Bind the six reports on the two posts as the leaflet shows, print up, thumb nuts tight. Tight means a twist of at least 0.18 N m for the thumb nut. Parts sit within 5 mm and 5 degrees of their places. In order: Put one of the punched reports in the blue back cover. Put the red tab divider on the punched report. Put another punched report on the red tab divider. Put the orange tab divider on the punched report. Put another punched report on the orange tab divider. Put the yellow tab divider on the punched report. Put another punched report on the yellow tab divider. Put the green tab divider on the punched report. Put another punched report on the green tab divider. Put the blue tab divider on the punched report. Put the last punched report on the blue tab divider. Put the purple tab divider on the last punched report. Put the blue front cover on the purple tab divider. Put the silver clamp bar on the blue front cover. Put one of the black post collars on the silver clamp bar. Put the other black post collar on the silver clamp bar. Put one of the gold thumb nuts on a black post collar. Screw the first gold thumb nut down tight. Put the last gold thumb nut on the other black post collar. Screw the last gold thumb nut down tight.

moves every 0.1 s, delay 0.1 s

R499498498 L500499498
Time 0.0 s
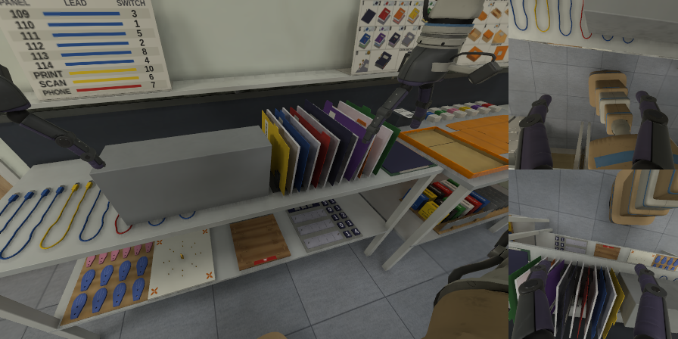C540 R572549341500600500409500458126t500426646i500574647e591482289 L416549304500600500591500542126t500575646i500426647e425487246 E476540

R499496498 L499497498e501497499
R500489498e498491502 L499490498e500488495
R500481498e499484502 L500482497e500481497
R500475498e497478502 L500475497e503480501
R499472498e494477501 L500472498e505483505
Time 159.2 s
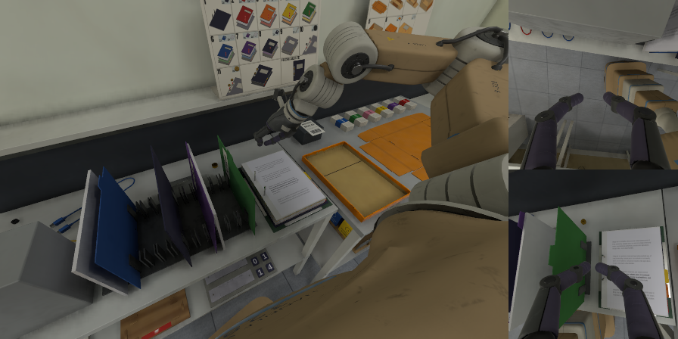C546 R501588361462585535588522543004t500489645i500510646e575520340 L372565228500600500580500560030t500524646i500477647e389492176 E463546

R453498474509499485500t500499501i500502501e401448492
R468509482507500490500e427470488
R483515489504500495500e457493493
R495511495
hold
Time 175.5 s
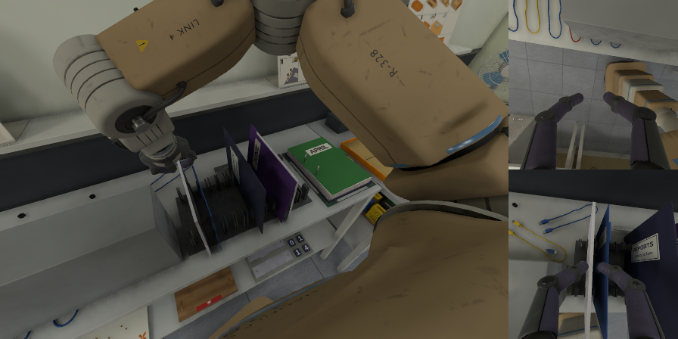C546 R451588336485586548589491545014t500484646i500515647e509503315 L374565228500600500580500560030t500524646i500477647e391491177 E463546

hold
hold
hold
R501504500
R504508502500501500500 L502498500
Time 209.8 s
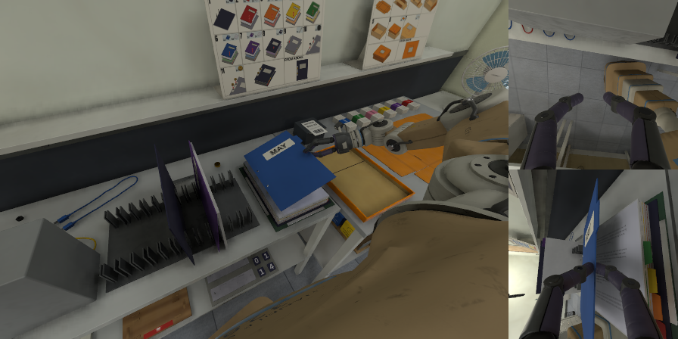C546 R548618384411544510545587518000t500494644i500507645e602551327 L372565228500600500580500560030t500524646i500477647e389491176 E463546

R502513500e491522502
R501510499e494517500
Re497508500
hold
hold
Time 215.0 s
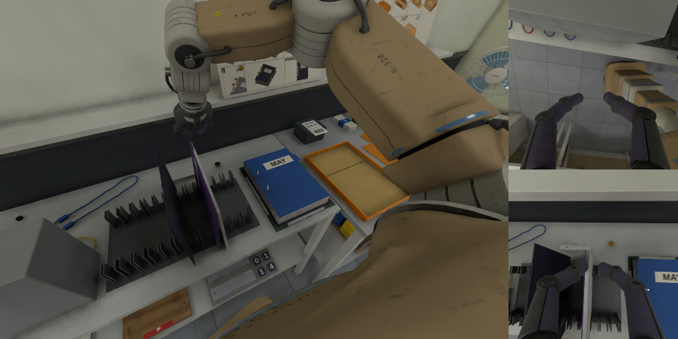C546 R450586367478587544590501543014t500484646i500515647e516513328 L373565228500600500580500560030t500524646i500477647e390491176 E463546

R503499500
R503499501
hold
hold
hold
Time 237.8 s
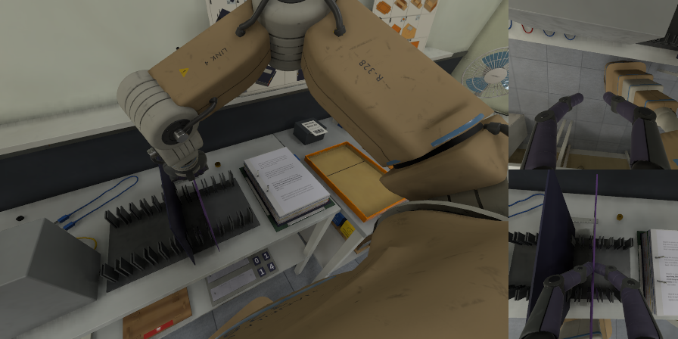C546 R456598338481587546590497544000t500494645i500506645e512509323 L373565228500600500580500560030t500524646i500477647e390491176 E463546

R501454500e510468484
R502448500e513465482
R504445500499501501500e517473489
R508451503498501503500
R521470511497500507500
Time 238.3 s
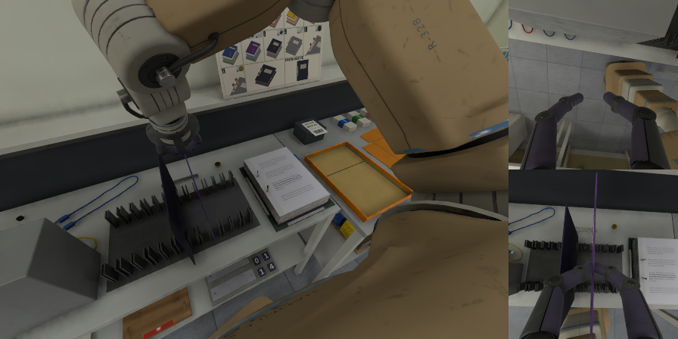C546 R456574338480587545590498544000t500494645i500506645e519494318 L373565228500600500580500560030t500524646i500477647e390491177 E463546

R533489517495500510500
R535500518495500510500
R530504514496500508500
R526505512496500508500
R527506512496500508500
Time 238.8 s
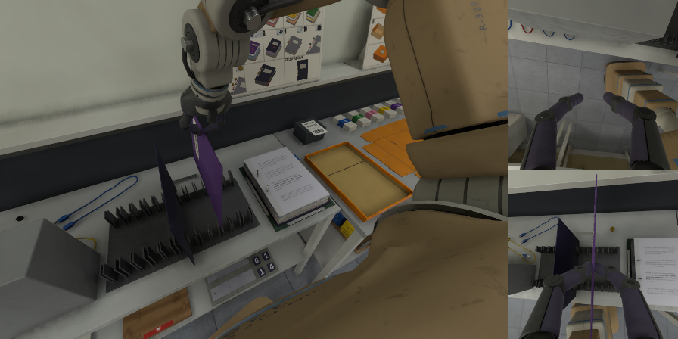C546 R469567345466586539589515543000t500494645i500506645e543494328 L373565228500600500580500560030t500524646i500477647e390491176 E463546

R536509516495500510500
R546512520493501514500
R550514522492501516500
R550514523493500515500
R549514522493500515500
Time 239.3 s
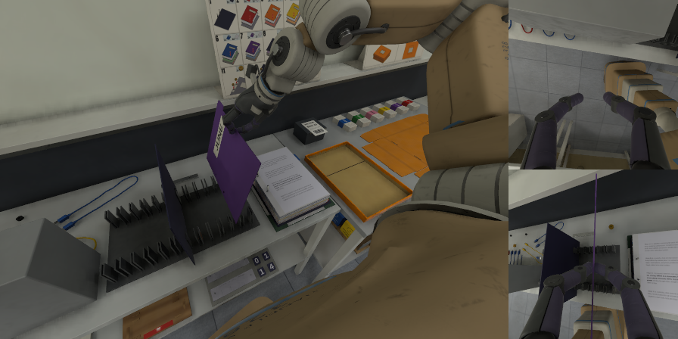C546 R489573355448580530583539540000t500494645i500506645e579512336 L373565228500600500580500560030t500524646i500477647e390491176 E463546

R548513521492500516500
R549514522492500516500
R548513522493501516500
R548514522493501516500
R547514521493500515500e516523477
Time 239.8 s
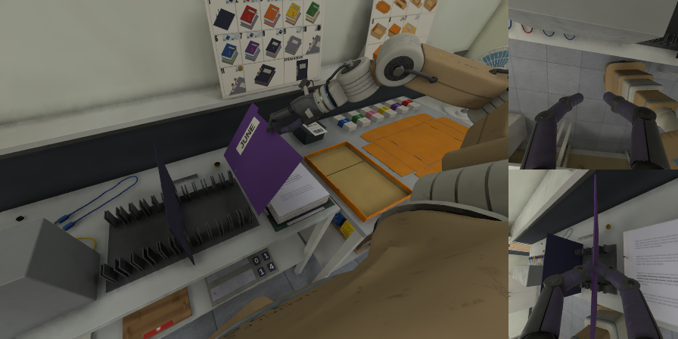C546 R516582368425563519565569531000t500494645i500506645e612543318 L372565228500600500580500560030t500524646i500477647e389491176 E463546

R543514519493500514500e509516487
R536513516494500513500
R522516509497500508500
R509517503
R502510499
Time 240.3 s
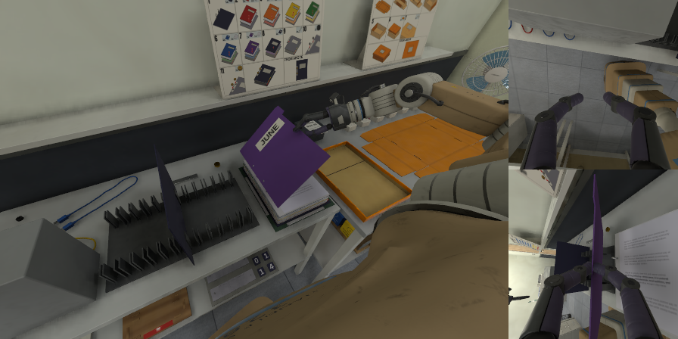C546 R534590377413547513549584523000t500494645i500506645e614547313 L372565228500600500580500560030t500524646i500477647e389491176 E463546

hold
hold
Rt500521488i500472483
hold
hold
R499498498
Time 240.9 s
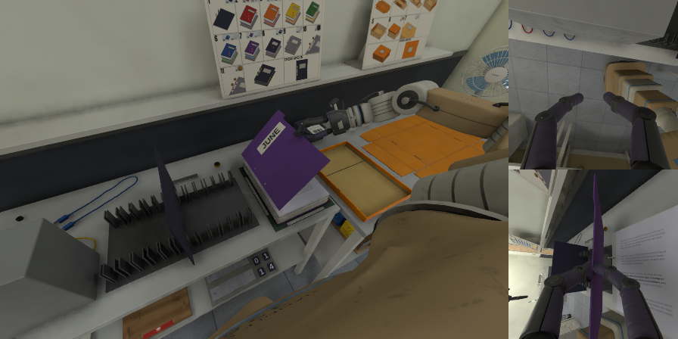C546 R534592377413548513549584523000t500494645i500506645e615547313 L372565228500600500580500560030t500524646i500477647e389491176 E463546

R497497498
hold
hold
hold
R504503499501500501500
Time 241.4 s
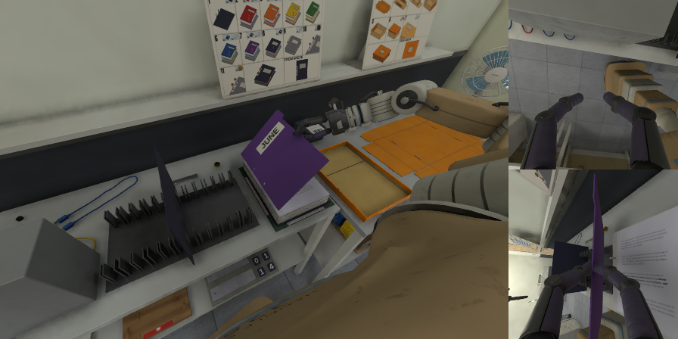C546 R534592377413548513549584523000t500494645i500506645e615547313 L372565228500600500580500560030t500524646i500477647e389491177 E463546

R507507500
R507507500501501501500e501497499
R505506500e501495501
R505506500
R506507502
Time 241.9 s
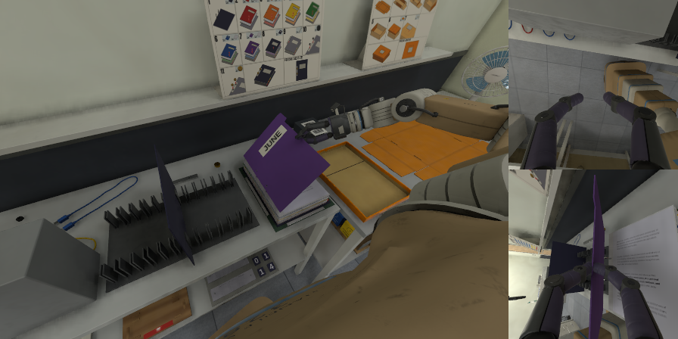C546 R537597378413546514549584524000t500494645i500506645e615546313 L372565228500600500580500560030t500524646i500477647e389491177 E463546

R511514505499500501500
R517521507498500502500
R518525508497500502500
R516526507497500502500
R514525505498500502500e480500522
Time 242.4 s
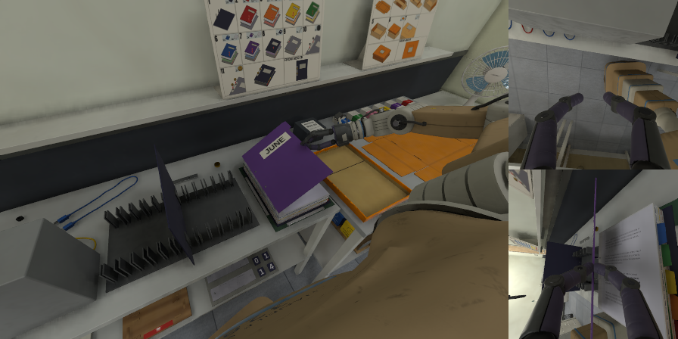C546 R545609382411544512546586520000t500494645i500506645e610545320 L372565228500600500580500560030t500524646i500477647e389491176 E463546

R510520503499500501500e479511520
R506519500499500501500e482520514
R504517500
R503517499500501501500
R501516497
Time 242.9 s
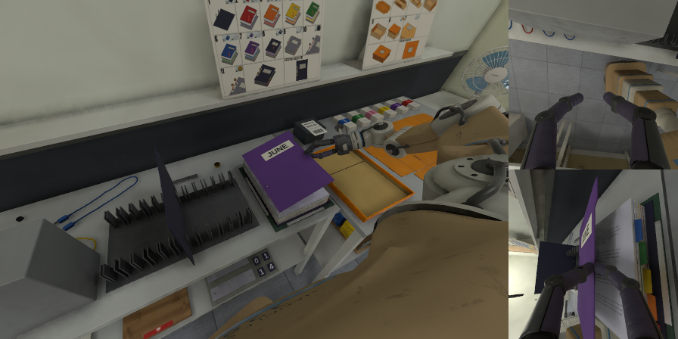C546 R548620384411544510545587519000t500495645i500507646e601554327 L372565228500600500580500560030t500524646i500477647e389491176 E463546

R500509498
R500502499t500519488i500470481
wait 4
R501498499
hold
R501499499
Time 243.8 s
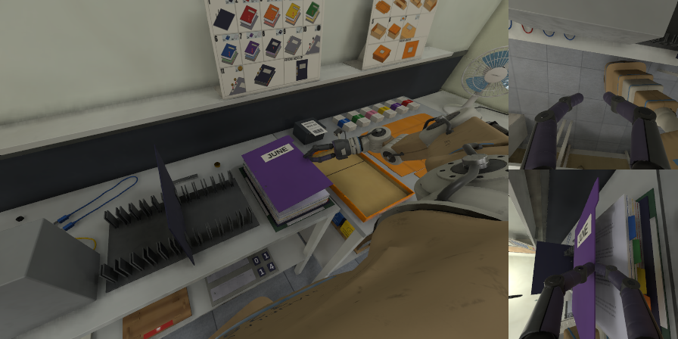C546 R549622384410543511545588518000t500495644i500507646e600558327 L372565228500600500580500560030t500524646i500477647e389491176 E463546

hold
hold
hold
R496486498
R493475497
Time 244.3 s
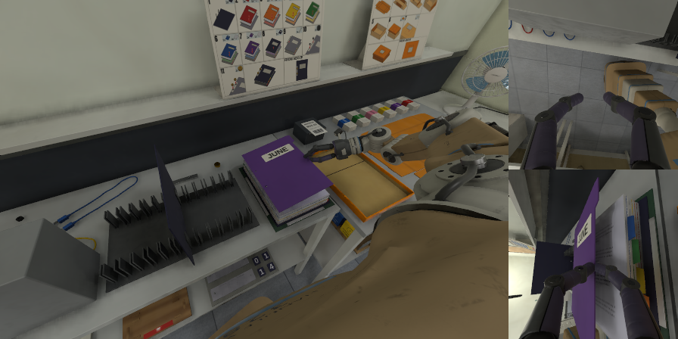C546 R548621384410543511545588518000t500495644i500507646e601555327 L372565228500600500580500560030t500524646i500477647e389491176 E463546

R493472496502500499500e519467489
R492473494t500518489i500469480
R489473491502499498500
R487473491502499497500
R486472491502499497500
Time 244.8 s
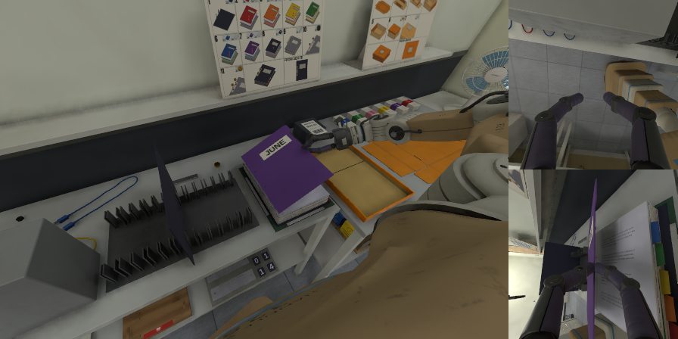C546 R543607381411545513546586522000t500495644i500507646e611544318 L372565228500600500580500560030t500524646i500477647e389491177 E463546

R486474492502500498500
R486476492
R488480493500499499500
R488481494500499499500
R488481495500500499500
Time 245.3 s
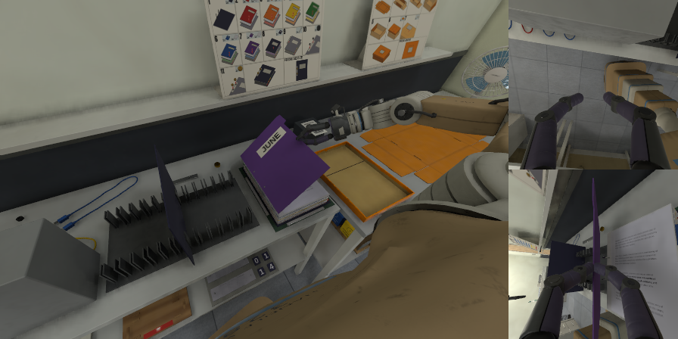C546 R536596378413547513549584524000t500494644i500507645e615543314 L372565228500600500580500560030t500524646i500477647e389491177 E463546

R492484495
R497492497500499500500
hold
hold
hold
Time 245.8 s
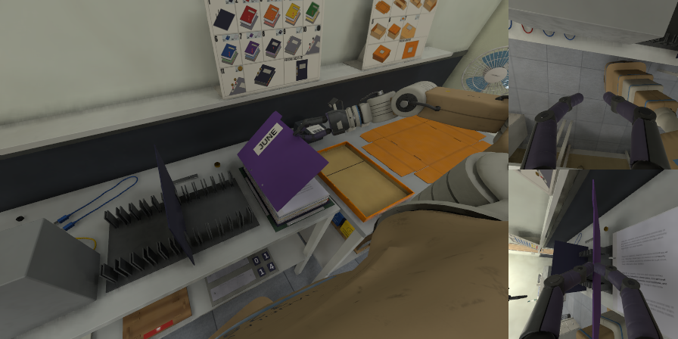C546 R534592377413548513549584524000t500494644i500507645e615542314 L372565228500600500580500560030t500524646i500477647e389491176 E463546

hold
hold
R499498498
hold
hold
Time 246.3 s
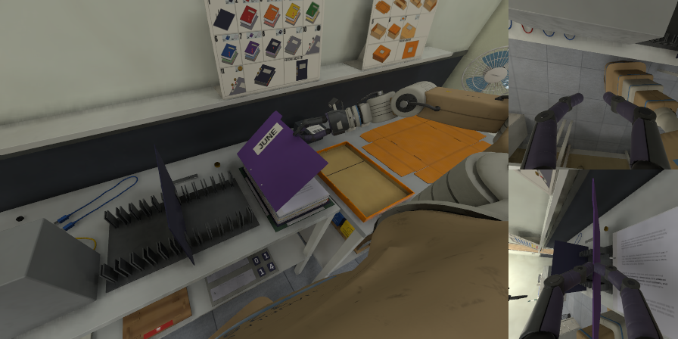C546 R533592377413548513549584524000t500494644i500507645e615542314 L372565228500600500580500560030t500524646i500477647e389491176 E463546

R500498498
hold
hold
R504501500500501500500
R509505502499502500500
R511506502499503500500
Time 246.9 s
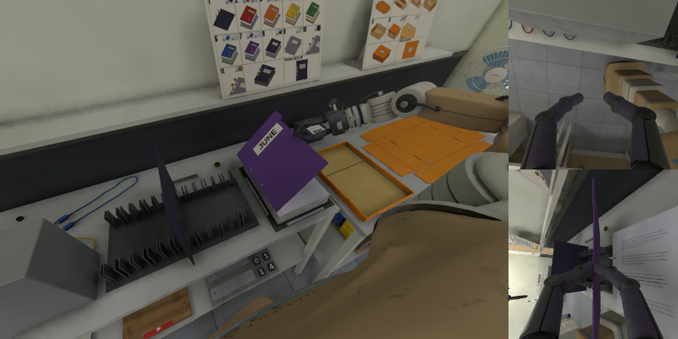C546 R535593377413548514550584523000t500494644i500507645e615542313 L372565228500600500580500560030t500524646i500477647e389491177 E463546

R510505502
R508505502500502500500
R505505501
R505506502
R507509502500499501500
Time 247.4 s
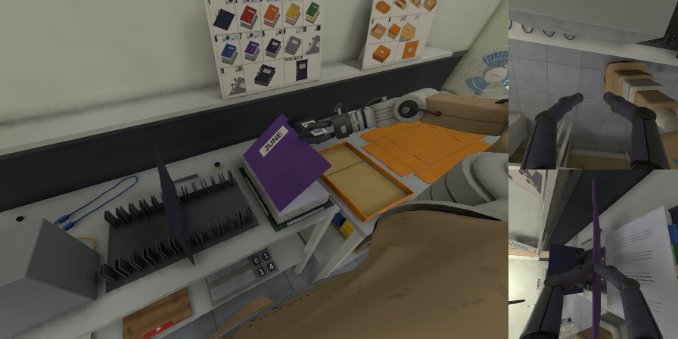C546 R539597379414548516551584521000t500494644i500507645e615543313 L372565228500600500580500560030t500524646i500477647e389491177 E463546

R511516504499499502500
R515522507498499503500
R516524506498499503500
R513522505498499502500
R510519504
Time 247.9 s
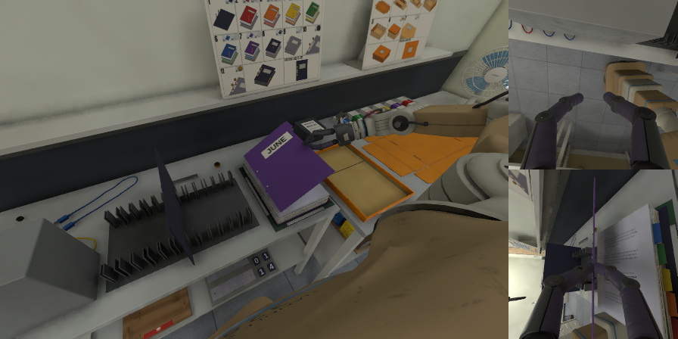C546 R546608382412545513547586519000t500494644i500507645e609544320 L372565228500600500580500560030t500524646i500477647e389491176 E463546

R509517503500500501500
R507516502500500502500
R506517501
R504516499500500501500
R502513499
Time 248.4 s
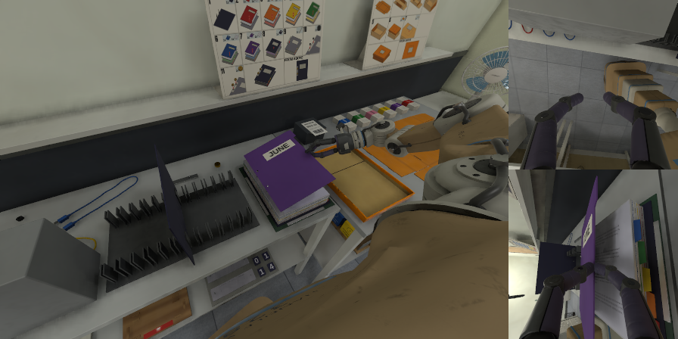C546 R550619384411544511545587518000t500495644i500507645e601555327 L372565228500600500580500560030t500524646i500477647e389491176 E463546

R501508499
hold
R500498499
hold
R500499499501500499500
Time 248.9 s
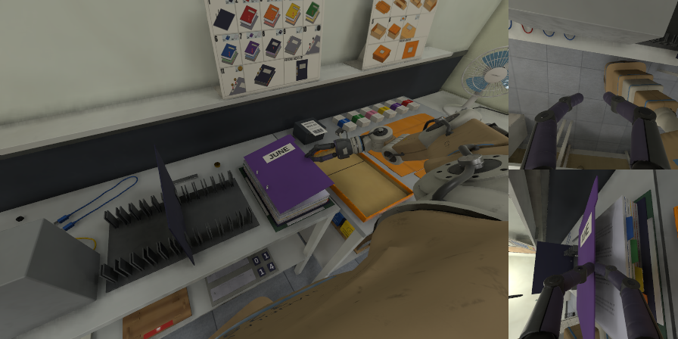C546 R550622384411543511545588518000t500495644i500507646e600558327 L372565228500600500580500560030t500524646i500477647e389491176 E463546

R500506499503500495500
R500513499504499492500
R502514499504499492500t500518490i500469480
R503514499502500494500
R503514500502500496500
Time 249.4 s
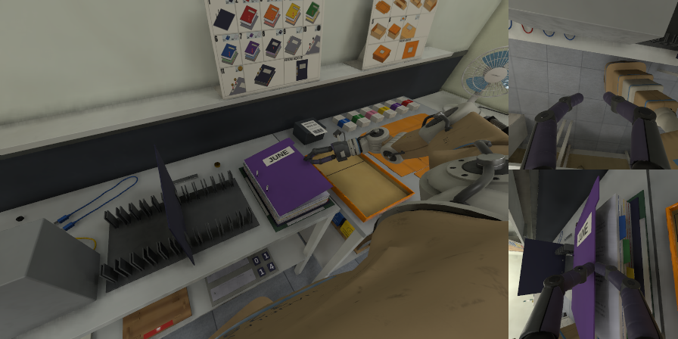C546 R550628384415551512553582523000t500495644i500507646e599556328 L372565228500600500580500560030t500524646i500477647e389491176 E463546

R503512500502500497500
R502507500
Rt500517491i500468478
hold
hold
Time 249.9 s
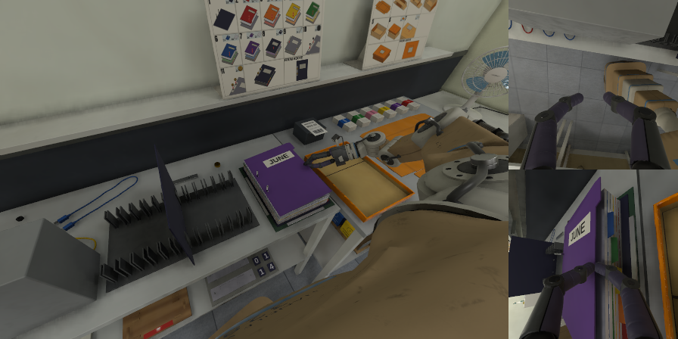C546 R551633385417554513555580524000t500495644i500508646e598559329 L372565228500600500580500560030t500524646i500477647e389491176 E463546

R502499500t500509496i500482491
Rt500501500i500499500
R502497501502500497500t500498500i500502500e502489502
R502496502503500494500t500496499i500504499e506478502
R503496501504500492500t500490500i500508499e508474500
R502497498504500491500i500509499e509475498
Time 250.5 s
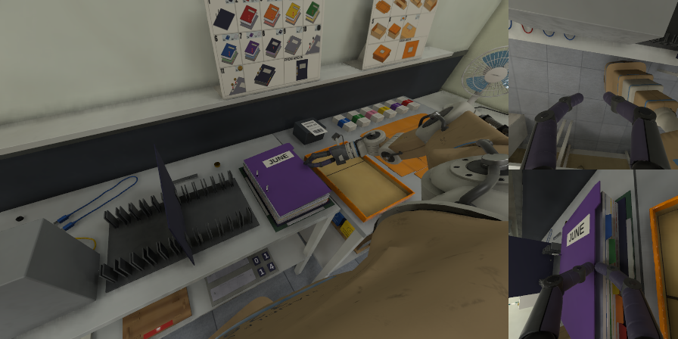C546 R552633386420558515560576526004t500491644i500512646e600552328 L372565228500600500580500560030t500524646i500477647e389491176 E463546

R501498497502499493500t500493501i500506500
Rt500497501
Rt500498501i500500501
hold
R500495499
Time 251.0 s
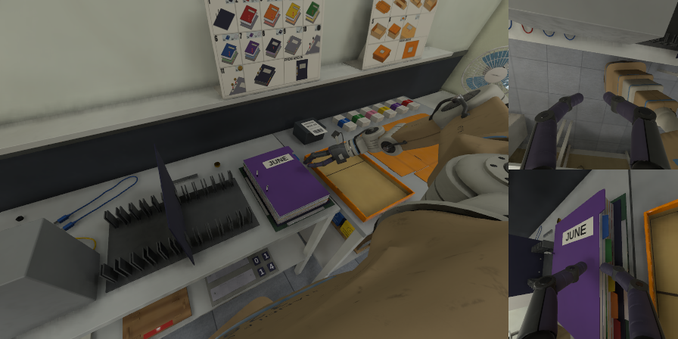C546 R553633385424563516565570529020t500482646i500518647e601548328 L372565228500600500580500560030t500524646i500477647e389491176 E463546

R501481500501501500500
R501465501i500498499
R500455499500500501500t500501500i500499499
R500452497i500499500
R500457497499499500500t500503499i500494498e510497490
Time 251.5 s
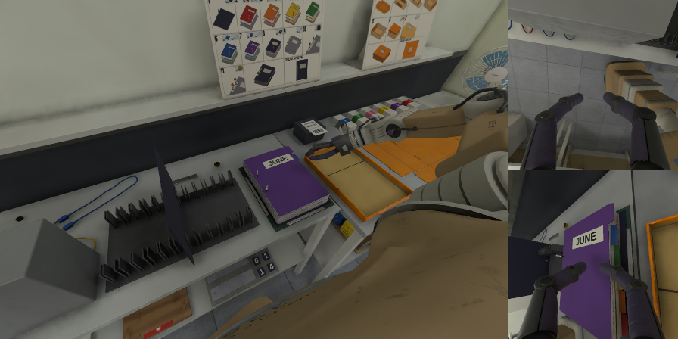C546 R553618386424562518565571529018t500482646i500517646e610544319 L372565228500600500580500560030t500524646i500477647e389491176 E463546

R500464498t500502500i500498500e504494496
R499469499t500505499i500494498e502494499
R499468499t500502501i500499501
R497459498t500503499i500495499
R493453496t500500501i500500502
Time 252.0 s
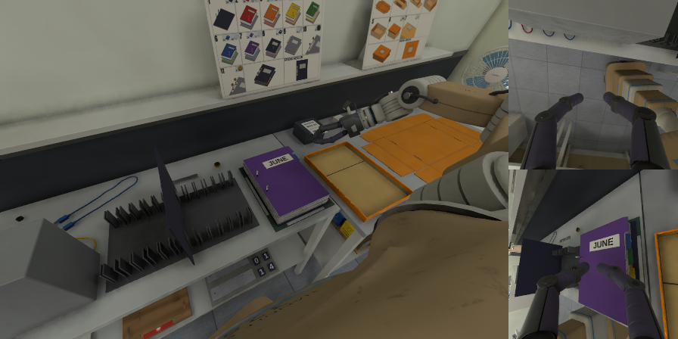C546 R553600386424563517565571529009t500487646i500512646e613542317 L372565228500600500580500560030t500524646i500477647e389491176 E463546

R483460491501499497500t500503499i500497499
R472470487503499494500t500498501i500502501
R460483482504500492500t500500501
R454494478504500491500t500499501i500502501
R460497480504500492500
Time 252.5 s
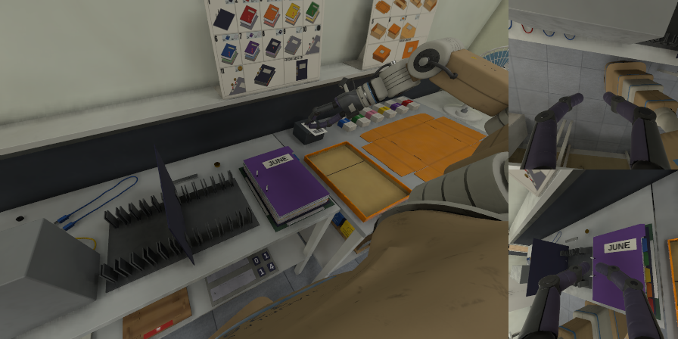C546 R539585379431569520571562532009t500487646i500512646e613541317 L372565228500600500580500560030t500524646i500477647e389491177 E463546

R469498484504499494500
R473499486503499495500
R474499487503500495500
R473499486503500495500
R473499486503500495500
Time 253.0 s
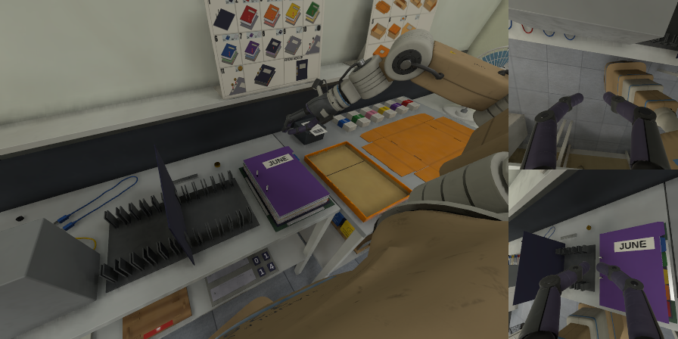C546 R524585372438575524577552536009t500487646i500512647e609539321 L372565228500600500580500560030t500524646i500477647e389491177 E463546

R473499486502500495500
R474499486502500495500
R475499487503499495500
R474499487503499495500e474484518
R474500486503500495500e470483518
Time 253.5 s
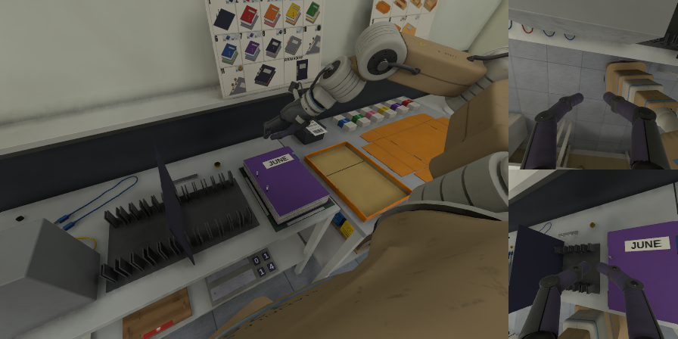C546 R508586365447580528582541539009t500487646i500512647e596532332 L372565228500600500580500560030t500524646i500477647e389491176 E463546

R474499486503500495500
R474500486503500495500
R474499486503500494500
R474499487503500494500
R474499487503500495500
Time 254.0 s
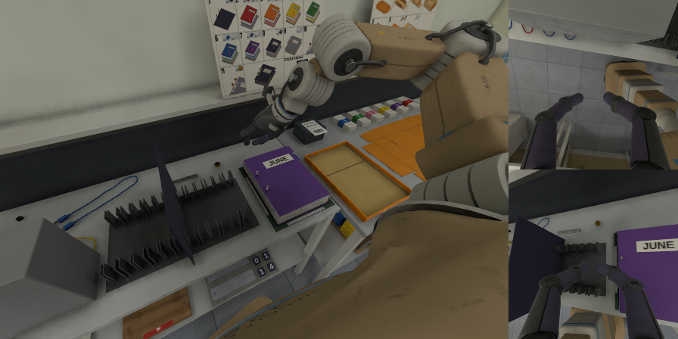C546 R494586358455583533586530541009t500487646i500512647e576524341 L372565228500600500580500560030t500524646i500477647e390491176 E463546

R474500486502500495500e456483506
R474500486502500495500e455477501
R475499487503500495500e455473495
R474499487503500495500e455477493
R475499487503500495500e454485491
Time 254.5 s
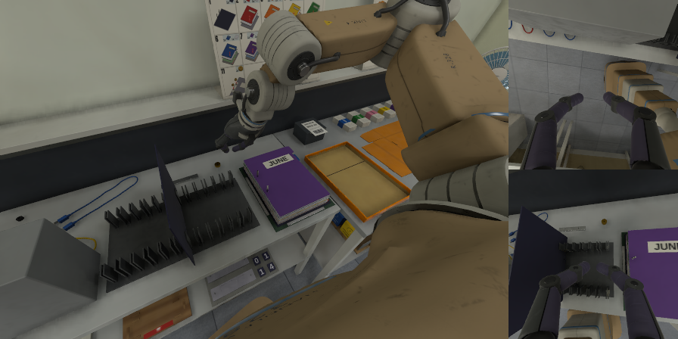C546 R480587352463585537589520542009t500487646i500512647e552512340 L373565228500600500580500560030t500524646i500477647e390491176 E463546

R474500486503499495500e455486488
R475500487503499495500e457486484
R476499487503500495500e458490483
R475499487503500495500e459493482
R475500487503500495500e461491478
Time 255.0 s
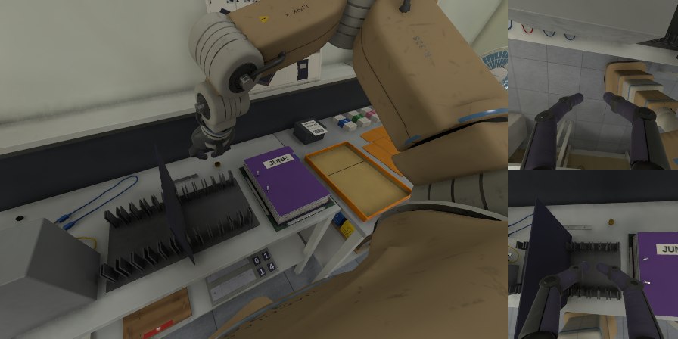C546 R466587345472586542590508543009t500487646i500512647e529505332 L373565228500600500580500560030t500524646i500477647e390491176 E463546

R476500488503500495500e463494476
R478499488502500496500e468500479
R487499492501500498500
R497499497
hold
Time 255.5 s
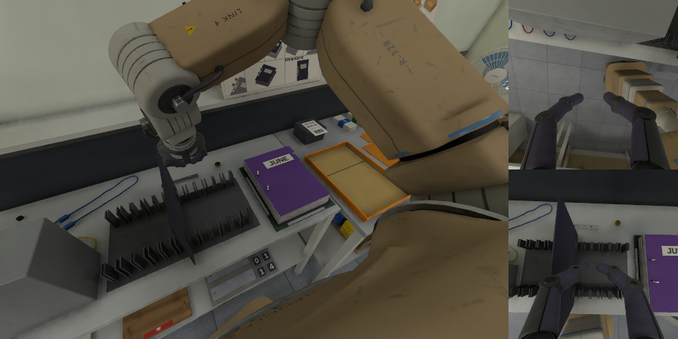C546 R455588340479587545590500543009t500487646i500512647e516504323 L373565228500600500580500560030t500524646i500477647e390491177 E463546

hold
hold
hold
R502499500
R503499501
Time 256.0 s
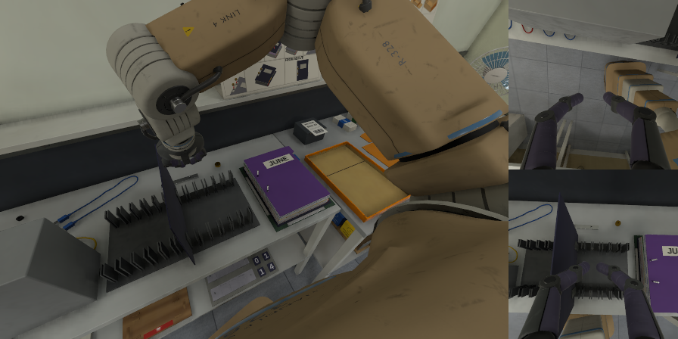C546 R455588340478587545590500543009t500487646i500512647e516504323 L373565228500600500580500560030t500524646i500477647e390491176 E463546

hold
hold
hold
B500501500
B502509500
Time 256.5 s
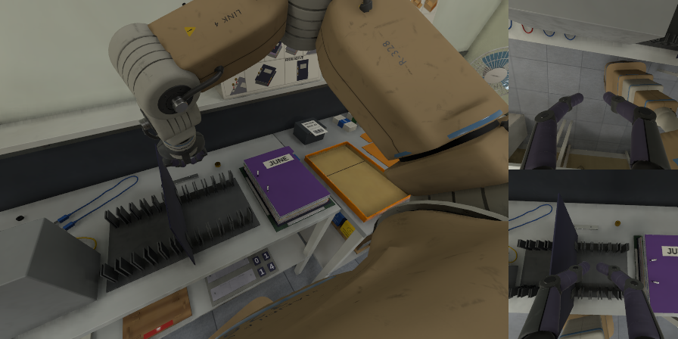C546 R455588340478587545590500543009t500487646i500512647e516504323 L373565228500600500580500560030t500524646i500477647e390491176 E463546

B504524499
B506537498
R496499496 B507540498
B506533499
R504499501500500500500 B503520500
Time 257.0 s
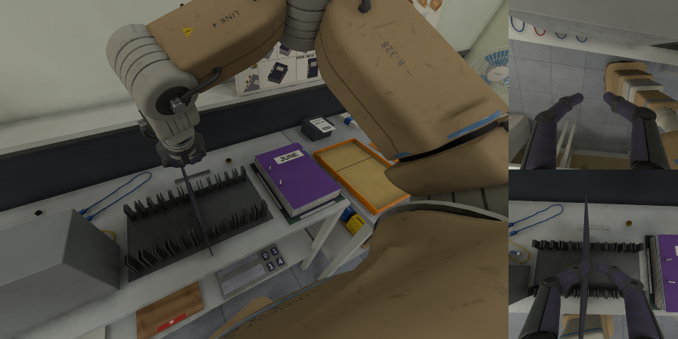C546 R455588340479587545590500543009t500487646i500512647e519504324 L373566228501600500580500560030t500524646i500477647e393492178 E463546

hold
hold
hold
hold
hold
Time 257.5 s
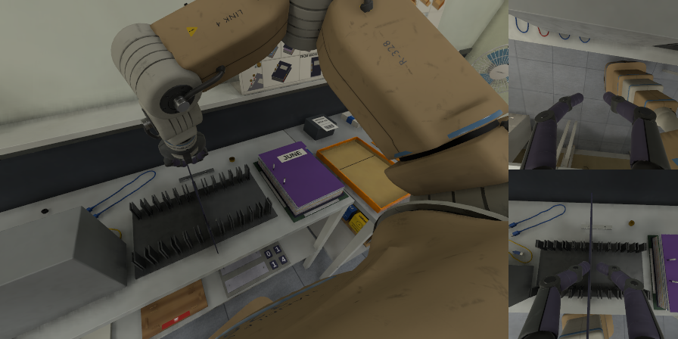C546 R455588340478587545590500543009t500487646i500512647e516504323 L373565228500600500580500560030t500524646i500477647e389491176 E463546

hold
hold
R503498500 L503498500
R503493499
R503488499500499500500e504491497
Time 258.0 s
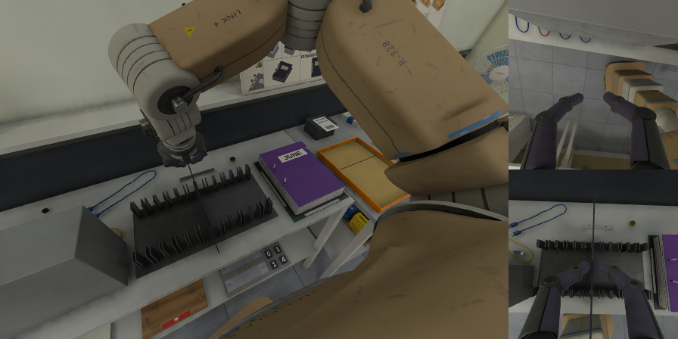C546 R455587340478587545590500543009t500487646i500512647e516503323 L373565228500600500580500560030t500524646i500477647e390491176 E463546

R502490499e504492497
Re502497499
hold
hold
hold
R501510500
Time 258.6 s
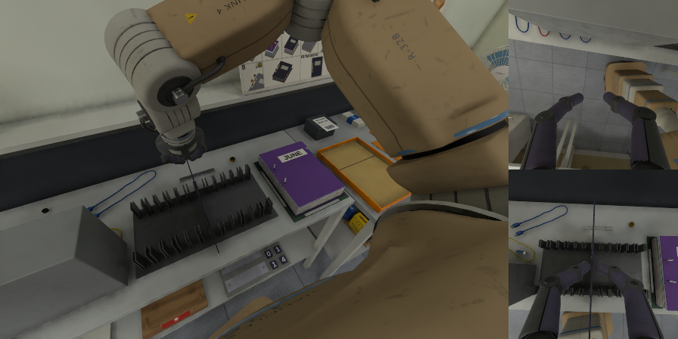C546 R456585340478587545590500544009t500487646i500512647e517501322 L373565228500600500580500560030t500524646i500477647e390491176 E463546

R501520499
R501522499
R502517500500500501500t500501500i500499500
R502511500t500505498i500494498
R502506499t500501500i500499500
